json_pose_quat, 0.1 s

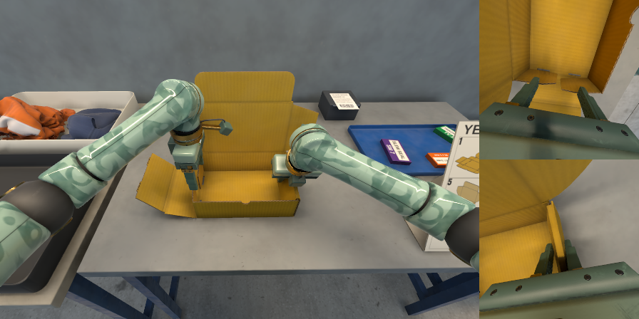R 534 -131 41, 39 4 -92, 1 -100 -4, 23. L 514 113 89, 0 -1 -100, -100 5 0, 76. Base. Head 0 46. Camera 141 2 519, 70 0 -71, 0 -100 0
{"right": {"position": [0.534, -0.131, 0.041], "rotation": [0.021, -0.980, -0.001, -0.199], "gripper": 0.023}, "left": {"position": [0.514, 0.113, 0.089], "rotation": [0.004, 0.690, -0.724, 0.004], "gripper": 0.076}, "base": [0.000, 0.000, 0.000], "head": [-0.002, 0.800]}

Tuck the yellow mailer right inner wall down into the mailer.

{"right": {"position": [0.538, -0.139, 0.016], "rotation": [0.005, -0.981, 0.000, -0.192], "gripper": 0.013}, "left": {"position": [0.514, 0.112, 0.080], "rotation": [0.006, 0.690, -0.724, 0.000]}}
